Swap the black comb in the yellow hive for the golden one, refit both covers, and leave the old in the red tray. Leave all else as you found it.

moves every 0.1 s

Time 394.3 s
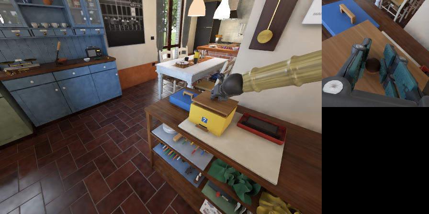C534 R579584408514561578599500483026e624488272

R500513500
R499510499
R500508499
R500505500
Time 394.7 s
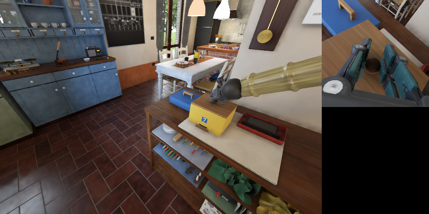C534 R580589408514561578599500483026e626491274

R499502500
hold
hold
R500500500500500500530
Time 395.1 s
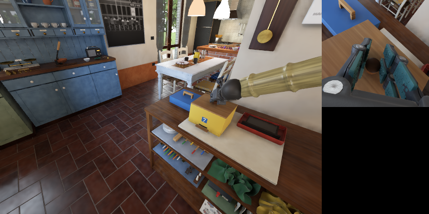C534 R579589408514561578599500483026e626491274

hold
hold
hold
R500498499
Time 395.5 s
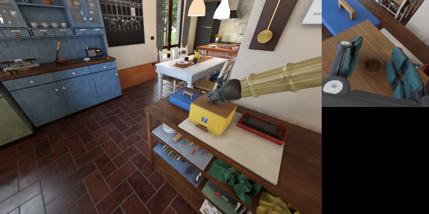C534 R579589408514561578599500483056e626491274

R499490497
R498481496e491485489
R494477501500503500500e482482494
R489479511500507500500
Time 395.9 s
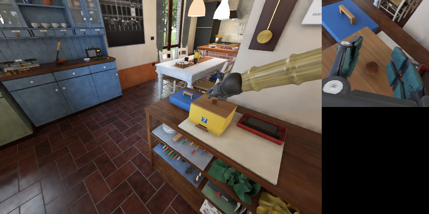C534 R579582407515560578598500481056e622487272

R483489528500512499500
R478498542500516499540
R474503551500520499540
R472504555501522499540
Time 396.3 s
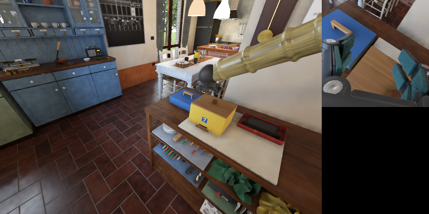C534 R570580424533561573592499460081e602486288

R471505556501522499531
R470508555501521499500
R471516553501517499500
R473525550501512499500
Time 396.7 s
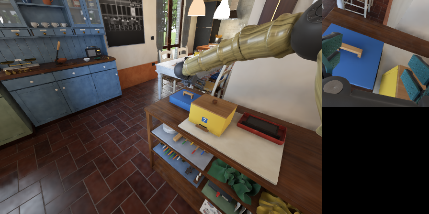C534 R556585450555560559574499433112e576500313

R478532544502507499500
R482534537502503500500
R487528526
R492519516
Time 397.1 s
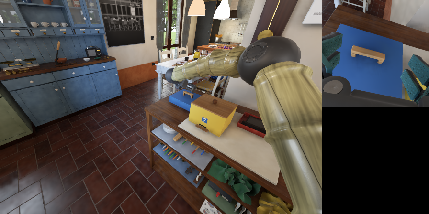C534 R549598464557559556570500429112e564519328

R496509508
hold
hold
hold
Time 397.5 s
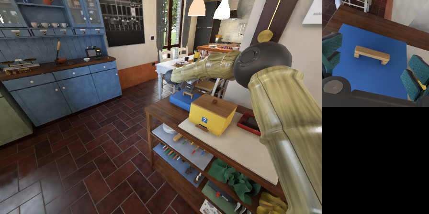C534 R548599465557559557571500429112e562522330

hold
hold
R504506503
R508512507
R511518511
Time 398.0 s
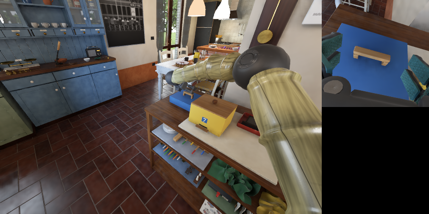C534 R550602467557559557571500430112e563524331

R513520512500501499500
R513521512
R512519512
R511516510
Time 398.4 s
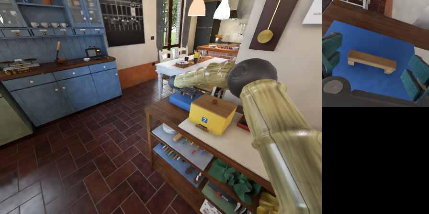C534 R554610472558559557570499429112e563533335

R509512507
R504506504
R501502501
hold
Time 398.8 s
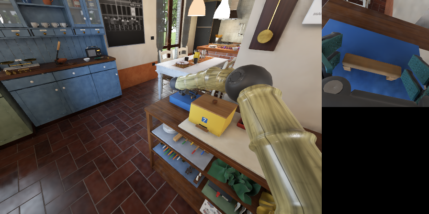C534 R557614474558558557570499429112e564537336

R500499499500500500462
hold
hold
hold
R500500500
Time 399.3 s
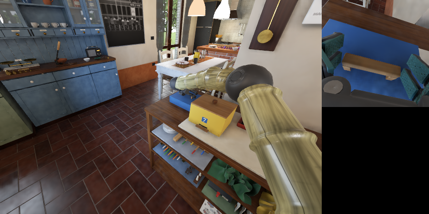C534 R557614474558559557570499429100e564536336

hold
hold
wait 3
R500490500
R500478500
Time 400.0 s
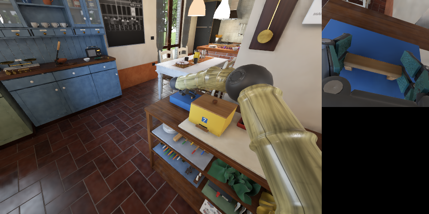C534 R557614474558559557570499429089e564536336

R500461500e499481493
R499448499e498476491
R498440499
R499438499
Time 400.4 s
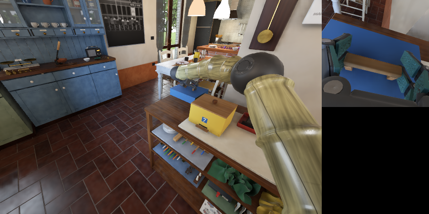C534 R557593474558559557570499429089e564527332

R501439497
R502443491
R507455477
R513469463
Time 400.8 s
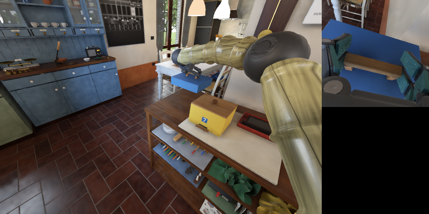C534 R559570469558558557570499429089e567514325

R518482451
R520490444e530454460
R521495441e529457458
R521496441e528463457
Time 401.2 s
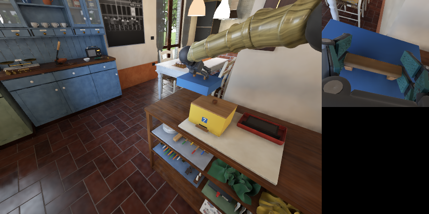C534 R566565450558558558571500429089e579494307

R521499441499500500500e527468458
R521502441e526472459
R520505443e524476461
R518508448
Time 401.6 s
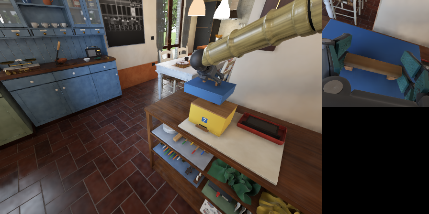C534 R576565422558558558571499430089e591481289

R514511460
R510514472
R505517485
R502516494
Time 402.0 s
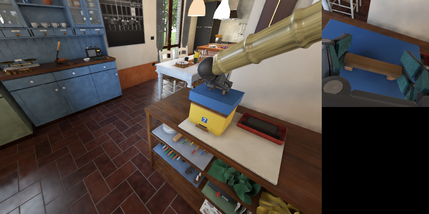C534 R581570409558558557571499429089e596478282

R500510498
hold
hold
hold
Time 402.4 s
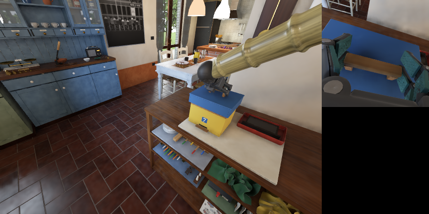C534 R581573408558558557571499429089e596479283

hold
R500501500
R501503500
R501505500
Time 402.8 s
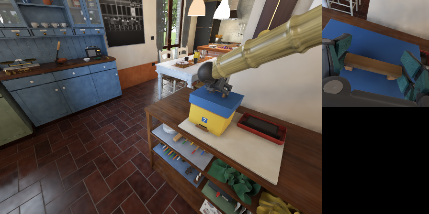C534 R581575409558558557571499429089e596479283

R500505499
R499504499
R499504499
R500504500
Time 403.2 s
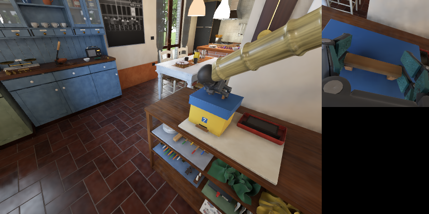C534 R581577408558558557571499429089e596480284

R500504500
R499504499
R499504499
R499504500
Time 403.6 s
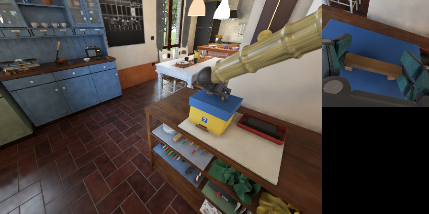C534 R581579408558558557571499429089e596481285

R499504500
R499504499
R499504499
R499498499
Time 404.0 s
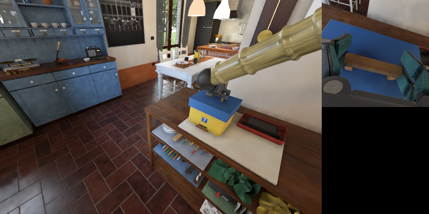C534 R581581408558558557571499429089e596481286

hold
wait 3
R500499500
R500500500500500500522
hold
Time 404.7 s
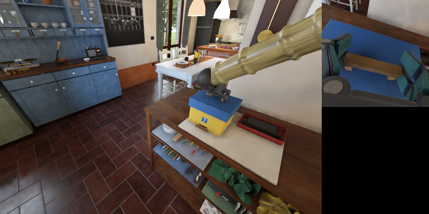C534 R581581409558558557571499429089e596481286

hold
hold
R499499500
R496494496
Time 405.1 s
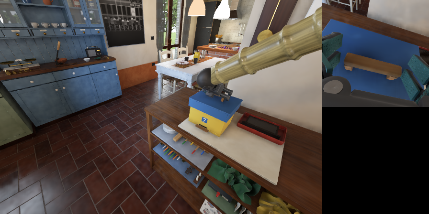C534 R581581408558558557571499429111e596481286

R491487490
R483477483
R477468477
R475464475
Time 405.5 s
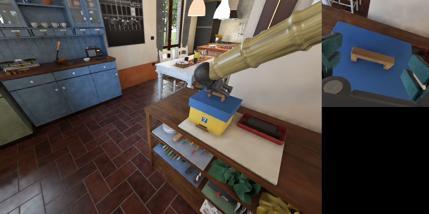C534 R576573403558558557571499429111e594475279

R475465475
R480472481
R487482487
R493491494
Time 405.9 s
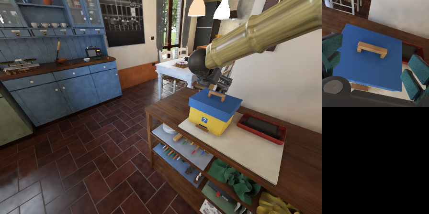C534 R567560394558558557571499429111e591469270

R498497498
hold
hold
hold
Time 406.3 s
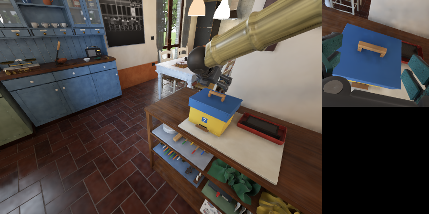C534 R565558393558558557571499429111e591469269

hold
hold
hold
hold
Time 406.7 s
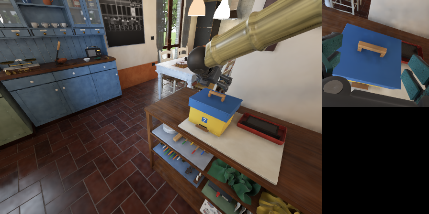C534 R565559393558558557571499429111e591469269

done
